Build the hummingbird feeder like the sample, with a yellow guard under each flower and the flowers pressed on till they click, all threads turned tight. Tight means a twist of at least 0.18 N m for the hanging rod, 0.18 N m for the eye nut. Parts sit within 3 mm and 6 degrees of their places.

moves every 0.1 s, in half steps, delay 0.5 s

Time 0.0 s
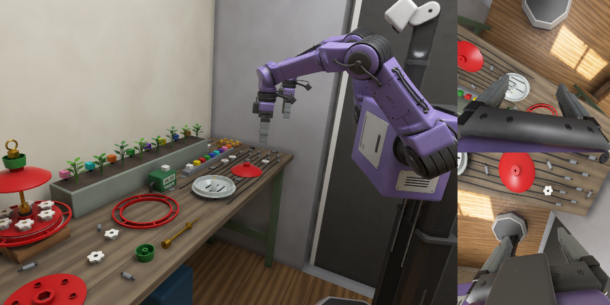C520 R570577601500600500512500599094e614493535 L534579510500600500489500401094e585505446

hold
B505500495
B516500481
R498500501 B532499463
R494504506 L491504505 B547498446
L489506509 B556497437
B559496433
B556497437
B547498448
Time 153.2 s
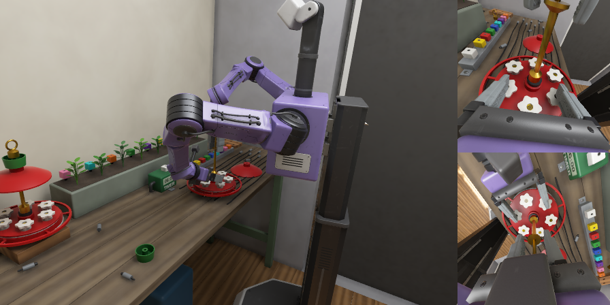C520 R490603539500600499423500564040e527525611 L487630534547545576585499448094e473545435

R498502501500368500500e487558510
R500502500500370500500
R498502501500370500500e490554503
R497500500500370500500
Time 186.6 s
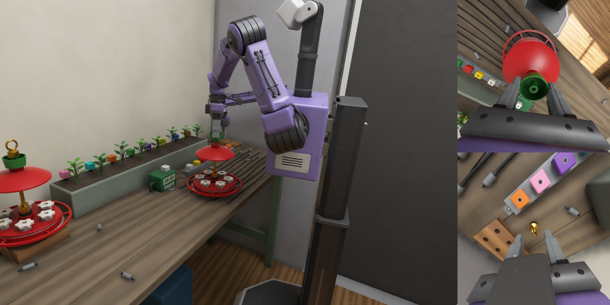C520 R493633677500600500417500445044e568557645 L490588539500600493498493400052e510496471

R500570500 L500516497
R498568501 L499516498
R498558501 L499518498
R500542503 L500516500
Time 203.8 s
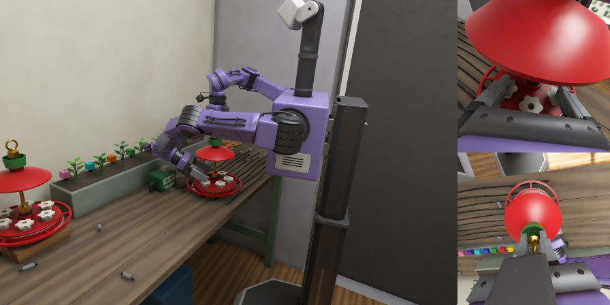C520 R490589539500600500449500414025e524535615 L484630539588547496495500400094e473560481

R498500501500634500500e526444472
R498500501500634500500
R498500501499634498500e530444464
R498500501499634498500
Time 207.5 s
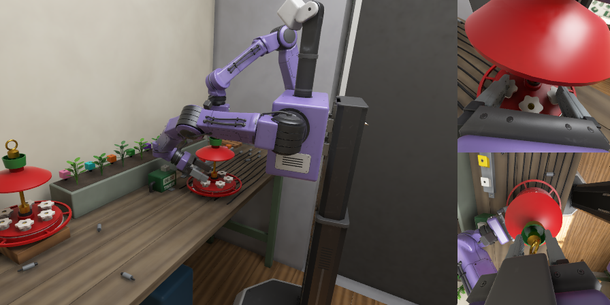C520 R490589538500600500600500492044e552492576 L484630539588547496495500400094e473561481

R498502501502370499500
R498502501502372499500e460552556
R497500502500372500500
R498500501500372500500
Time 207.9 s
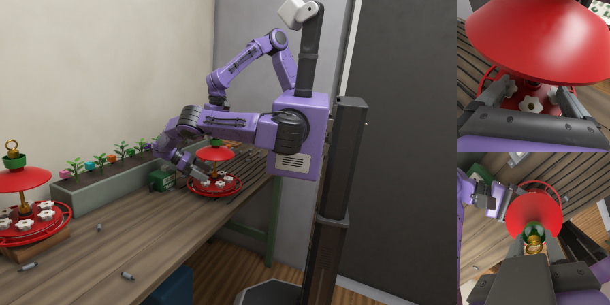C520 R490589538500600500576500565044e545497589 L484630539588547496495500400094e473561481

R498500501500372500500e468554543
R500502500502372499500
R497502500500372500500e467560536
R496502501500372500500
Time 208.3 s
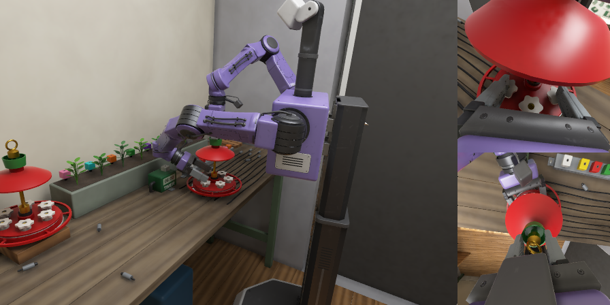C520 R490589539500600500508500600044e539504599 L484630539588547496495500400094e473560481

R498500501500370500500e473560527
R498500501502370499500
R498500501500370500500e475560520
R498502501500372500500
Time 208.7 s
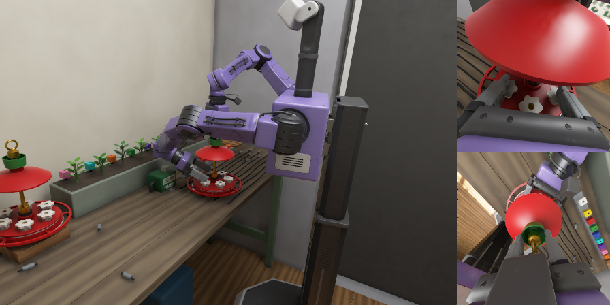C520 R490589539500600500435500576044e533514607 L484630539588547496495500400094e473561481

R498502501500372500500e477560516
R498502501500372500500
R498502501500372500500e478560507
R498502501500372500500
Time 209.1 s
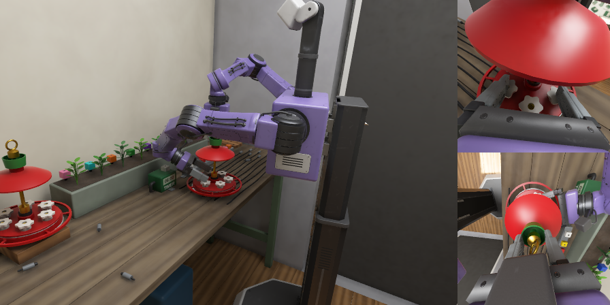C520 R490589539500600500400500508044e529524612 L484630539588547496495500400094e473561481

R498500501500370500500e481562502
R500500500500370500500
R499500498500370500500e482562496
R497502500500372500500
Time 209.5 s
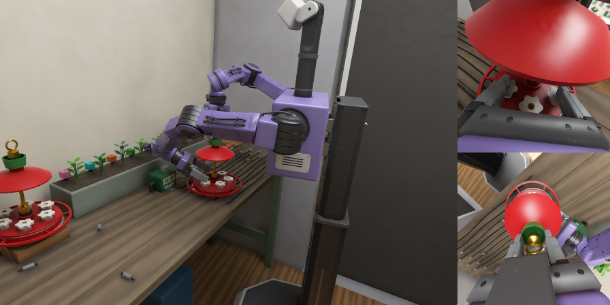C520 R490589539500600500424500435044e525534615 L484630539588547496495500400094e473560481

R498502501500372500500e485562494
R498502501500372500500
R498500501500394500500
R498502501500436500500
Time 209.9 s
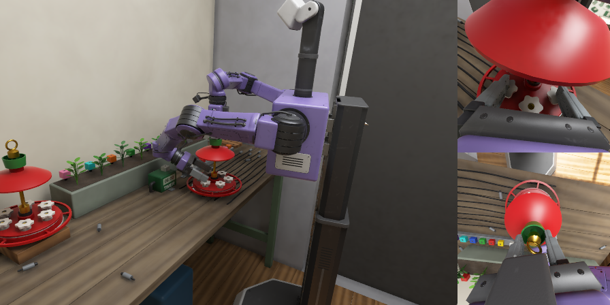C520 R490589539500600500492500400044e521544616 L484630539588547496495500400094e473561481

hold
hold
R498500501
hold
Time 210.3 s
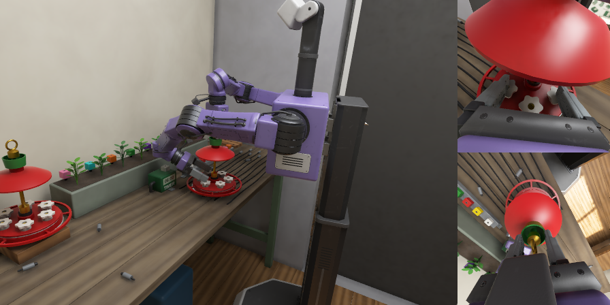C520 R490589539500600500565500424044e519554615 L484630539588547496495500400094e473560481

R498500501500500500474
hold
hold
hold
R498500501500524500493e501496502
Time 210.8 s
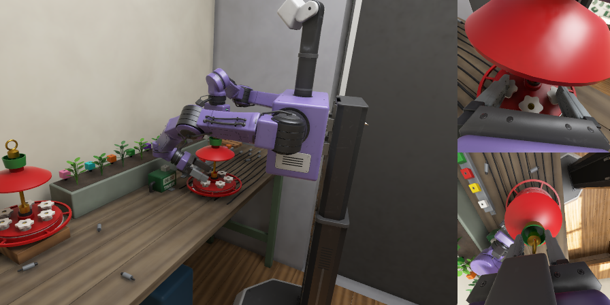C520 R490589539500600500583500445044e518557614 L484630539588547496495500400094e473560481

R498500501500568500500
R498500501500610500500
R498500501500632500500e512438506
R498500501500636500500
R498500501500636500500e514442502
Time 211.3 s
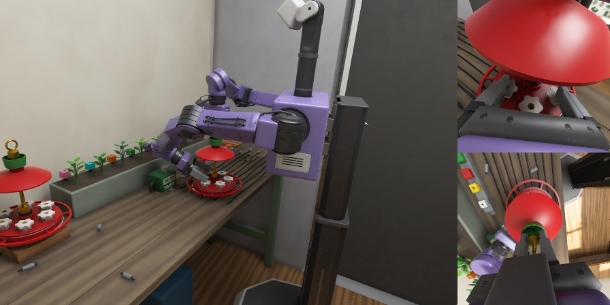C520 R490589539500600500583500445025e518557614 L484630539588547496495500400094e473560481

R498500501500636500500
R498500501502638499500e518438496
R498500501502638499500
R498500501499638498500e519438488
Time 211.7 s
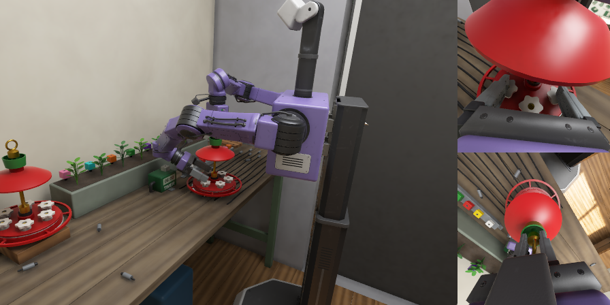C520 R490589539500600499544500410025e520551615 L484630539588547496495500400094e473561481

R498500501500636500500
R498500501500636500500e522440486
R498500501500636500500
R498500501500636500500e522444480
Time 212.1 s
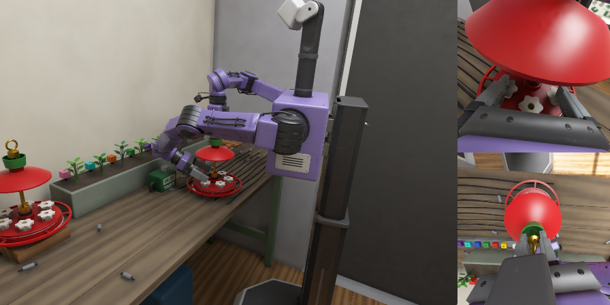C520 R490589539499600500463499407025e523540616 L484630539588547496495500400094e473561481

R498500501500636500500
R498500501500636500500e526442472
R498500501500636500500
R497500500500638500500e530442464
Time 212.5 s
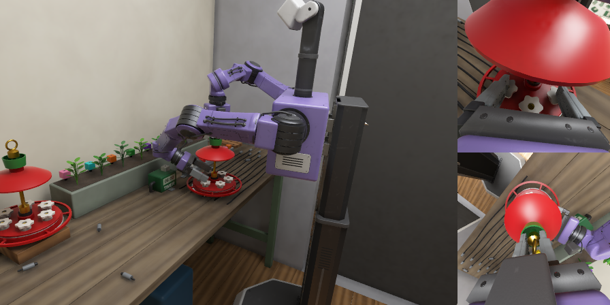C520 R490589539500600500407500465025e526529614 L484630539588547496495500400094e473561481

R497500500500638500500
R497500500500638500500e532446457
R498500501500636500500
R498500501500636500500e536448449
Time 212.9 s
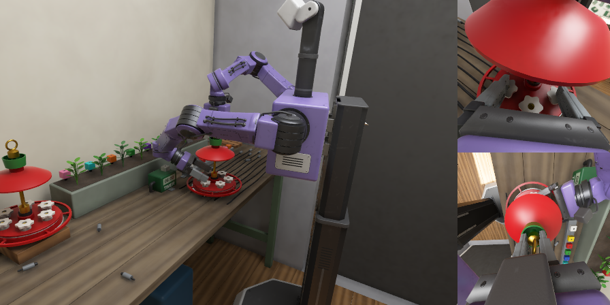C520 R490589539500600500411500545025e531518610 L484630539588547496495500400094e473561481

R498500501500636500500
R498500501500636500500e537452438
R498500501500636500500
R498500501500636500500e537462430
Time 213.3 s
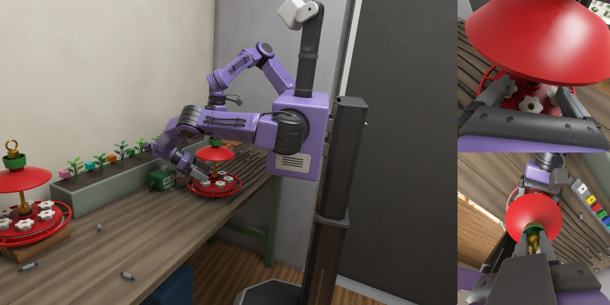C520 R490589539500600500473500596025e536508603 L484630539588547496495500400094e473561481

R498500501500638500500
R498500501500638500500e538472425
R498500501500638500500
R498500501500638500500e536484423
